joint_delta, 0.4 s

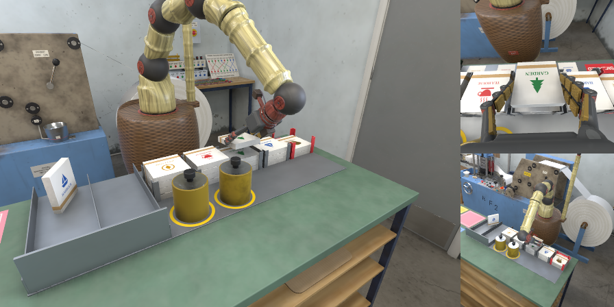R joints -12 34 35 62 9 97 9, 499 146 119, -76 -1 -66, -1 100 0, 103. Torso joints 249. Base. Camera 1180 -328 456, -76 48 -43, 53 85 1

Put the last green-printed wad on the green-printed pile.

R502499500501499500498491 B500500500
